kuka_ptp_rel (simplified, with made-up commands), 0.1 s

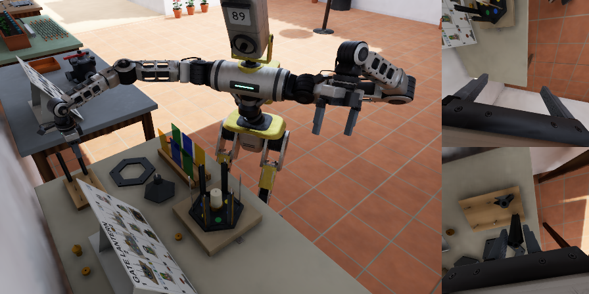R joints 103 63 -121 48 -73 80 11, 464 -586 140, 0 0 -100, -49 -87 0, 32. L joints 154 78 -110 118 -73 104 -94, 347 340 403, 39 0 -92, -65 71 -28, 110. Torso joints 356. Base. Camera 1084 309 873, -73 -31 -62, -38 93 -1

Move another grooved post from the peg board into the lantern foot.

R: GRIP(15.3)
